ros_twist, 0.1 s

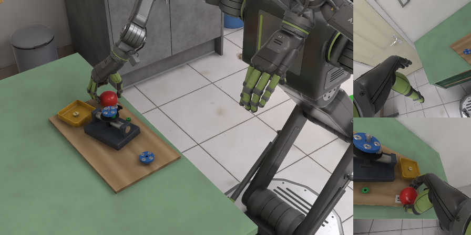R 421 -413 858, 0 0 -100, 92 -40 0, 51, tips 16 11 124, 23 78 125, 6 77 125, -10 40 62, -21 40 56. L 378 188 1184, 0 0 -100, -100 0 0, 96, tips 15 12 123, 21 -106 124, 4 -106 125, -13 -107 122, -28 -104 102. Base. Camera 1082 761 1847, -48 -60 -63, -76 65 -3

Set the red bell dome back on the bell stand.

right_twist: {linear: {x: 0.018, y: 0.029, z: 0.142}, angular: {x: 0.01, y: 0.00, z: 0.35}}
right_gripper: {position: 0.037}
right_thumb: {thumb_x: 0.000, thumb_y: 0.000, thumb_z: 0.000}
right_index: {index_x: 0.000, index_y: 0.000, index_z: 0.000}
right_middle: {middle_x: 0.000, middle_y: 0.000, middle_z: 0.000}
right_ring: {ring_x: 0.000, ring_y: 0.000, ring_z: -0.014}
right_little: {little_x: 0.000, little_y: 0.000, little_z: 0.000}
left_twist: {linear: {x: 0.000, y: 0.000, z: 0.000}, angular: {x: 0.00, y: 0.00, z: 0.00}}
left_gripper: {position: 0.096}
left_thumb: {thumb_x: 0.000, thumb_y: 0.000, thumb_z: 0.000}
left_index: {index_x: 0.000, index_y: 0.000, index_z: 0.000}
left_middle: {middle_x: 0.000, middle_y: 0.000, middle_z: 0.000}
left_ring: {ring_x: 0.000, ring_y: 0.000, ring_z: 0.000}
left_little: {little_x: 0.000, little_y: 0.000, little_z: 0.000}
cmd_vel: {linear: {x: 0.000, y: 0.000}, angular: {z: 0.00}}
